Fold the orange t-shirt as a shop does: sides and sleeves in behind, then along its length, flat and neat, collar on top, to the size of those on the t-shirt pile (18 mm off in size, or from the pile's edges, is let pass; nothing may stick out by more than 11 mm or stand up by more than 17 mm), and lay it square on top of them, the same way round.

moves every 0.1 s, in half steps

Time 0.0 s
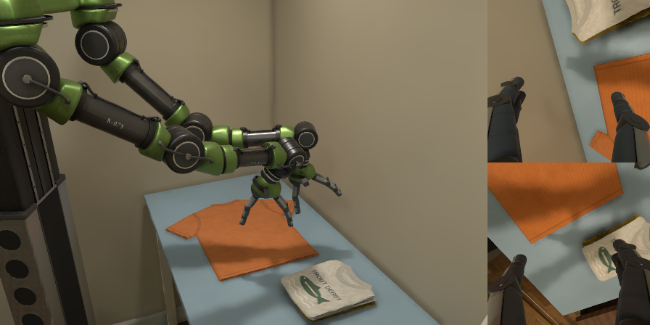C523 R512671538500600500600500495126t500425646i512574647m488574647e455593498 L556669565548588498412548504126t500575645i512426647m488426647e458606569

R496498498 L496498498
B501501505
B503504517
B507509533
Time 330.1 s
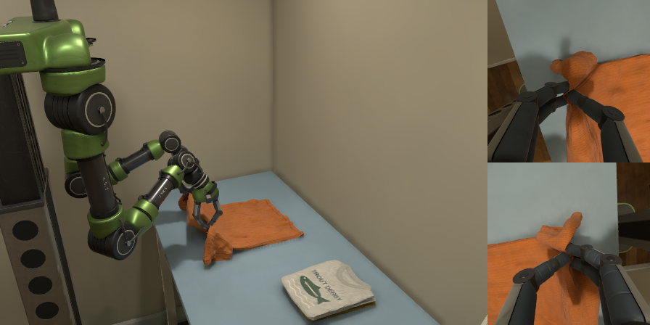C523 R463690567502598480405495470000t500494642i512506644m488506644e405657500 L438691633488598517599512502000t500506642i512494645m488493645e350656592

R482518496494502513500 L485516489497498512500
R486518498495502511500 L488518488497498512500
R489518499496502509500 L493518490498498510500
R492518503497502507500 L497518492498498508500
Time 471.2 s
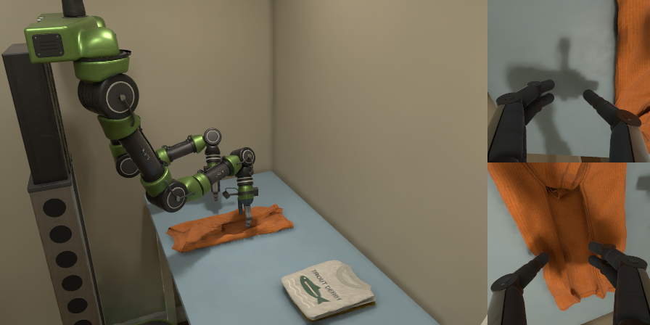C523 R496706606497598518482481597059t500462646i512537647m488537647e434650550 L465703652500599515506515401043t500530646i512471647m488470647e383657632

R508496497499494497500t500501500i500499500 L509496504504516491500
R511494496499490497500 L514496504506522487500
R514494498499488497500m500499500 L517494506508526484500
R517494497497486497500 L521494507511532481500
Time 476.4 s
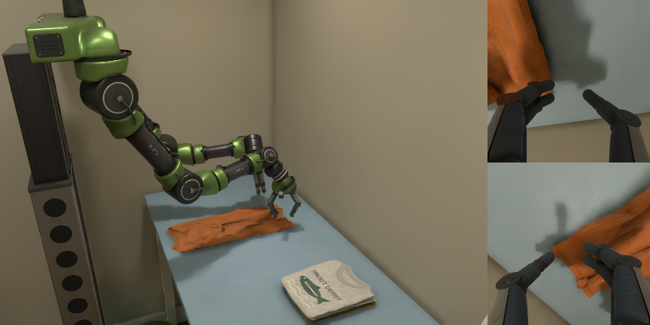C523 R532702605500600500401500513043t500469646i512529646m488530647e446645554 L512701656513599505494496600042t500530646i512471647m488471647e419645631

R505500503501484498500 L514500489502544510500
R505500503501484498500 L515500487502544510500
R505500503501484498500 L515500487501544507500
R503500503500484500500 L513500486501544507500
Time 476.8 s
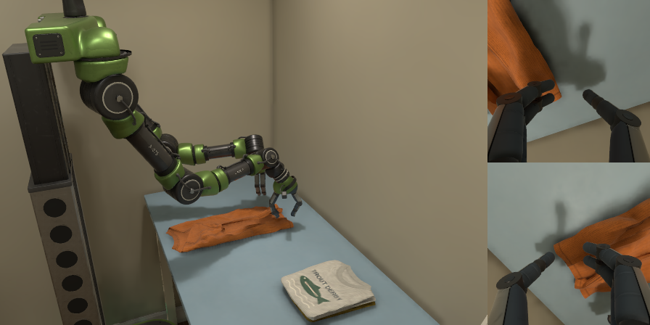C523 R533703605500600500400500504042t500470646i512529646m488530647e446645553 L514701654508600503520495598042t500530646i512471647m488471647e419644631

R503500503500482500500 L513500486502544505500
R502500505500482500500 L513502486502544505500
R504500506500482500500 L514502484500544504500
R502500505500484500500 L513502482499544506500
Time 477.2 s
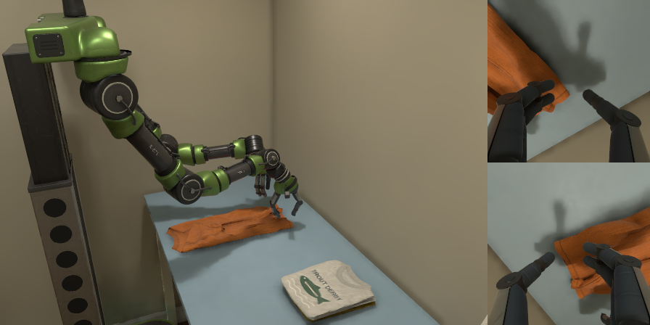C523 R534703606500600500400500493042t500470646i512529646m488530647e447644553 L517701651505600502545496589042t500530646i512471647m488471647e419644630

R502500505500484500500 L513502482499544506500
R501502507500484500500 L513504482500544504500
R501502507500484500500 L513504482500544504500
R501502507500484500500 L513504482498544504500
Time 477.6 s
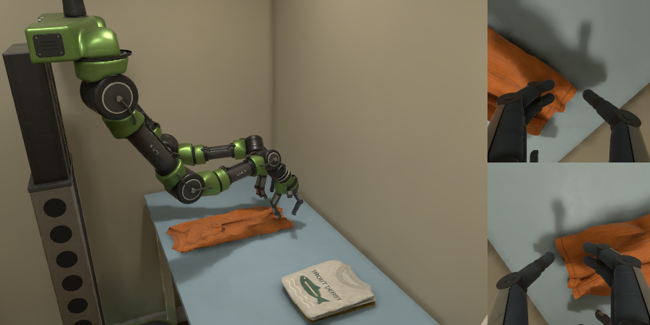C523 R534704607500600500401500484042t500470646i512529646m488530647e447644553 L519702648502600501567498574042t500530646i512471647m488471647e419644630

R499502506501482498500 L513504482498544504500
R498502508500482500500 L513504482499544502500
R498502508500484500500 L512506479499544502500
R498500508502484501500 L511504481499542502500
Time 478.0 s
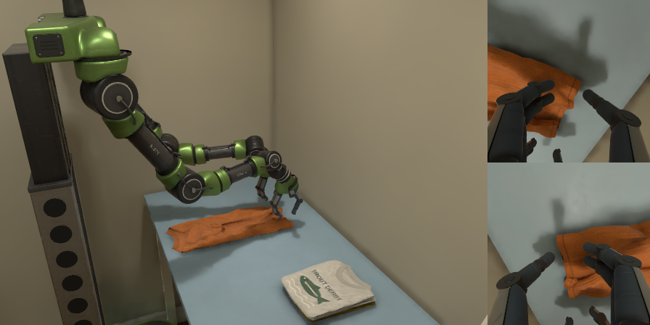C523 R535704609500600499403500474042t500470646i512529646m488530647e448644553 L522703645500600500584500555042t500530646i512471647m488471647e420644631

R497500507502486501500 L510504483500538500500
R497500505500488500500 L508502484500532500500
R497500505500490500500 L507504485500526500500
L502502490500518500500
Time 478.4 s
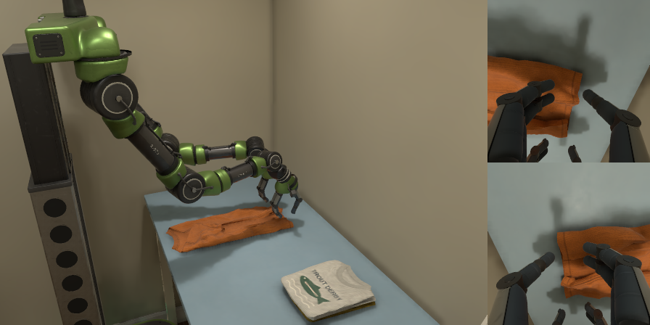C523 R535704610500600500406500467042t500470646i512529646m488530647e448644553 L523704642500600501592500538042t500530646i512471647m488471647e420644631

R497500501500494500500 L501500494498512499500
hold
hold
hold
L498500499
